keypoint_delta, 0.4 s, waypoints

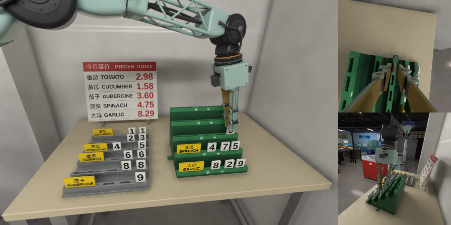R 251 311 587, 21 98 1, 12 -1 -99, 22. Base. Camera 456, 1 41 91, 100 -1 0

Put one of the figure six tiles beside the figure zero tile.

R433481489496500500496500500
